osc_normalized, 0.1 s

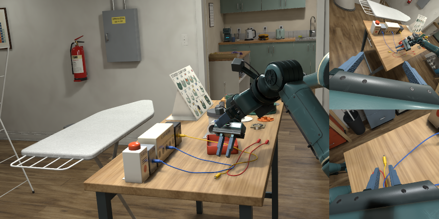R 454 -272 924, 29 56 -78, 89 -45 1, 26. L 435 118 1173, 40 -74 -54, -76 -60 26, 110. Base. Camera 521 1094 1415, 10 -97 -22, -99 -8 -7

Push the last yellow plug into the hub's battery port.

[0.013, 0.019, -0.016, 0.000, 0.000, 0.000, 0.53, 0.000, 0.000, 0.000, 0.000, 0.000, 0.000, -1.00, 0.000, 0.000, 0.000]
